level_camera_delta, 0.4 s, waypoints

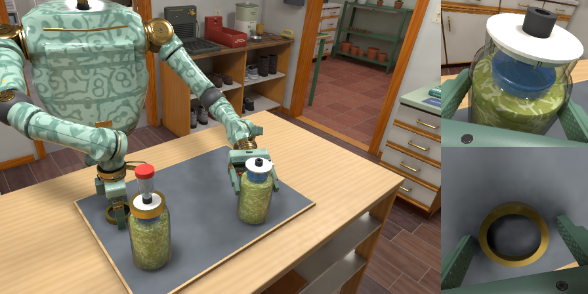R -247 605 660, 0 100 2, 37 1 -93, 96. L 117 520 673, 17 27 -95, -99 0 -17, 94. Base. Camera 1482, 2 51 86, 100 -4 0

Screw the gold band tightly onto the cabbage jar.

R500500500500500500467 L500499500500500500497 B500500500
